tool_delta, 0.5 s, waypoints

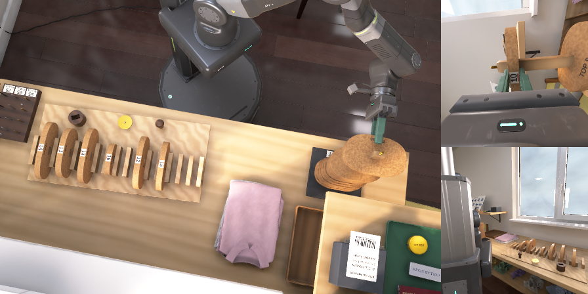R 451 1097 259, -20 1 -98, 0 100 1, 20. Base. Camera 1478, 1 98 21, 100 -1 0

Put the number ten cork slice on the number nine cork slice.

R500598500500499500480 B500500500
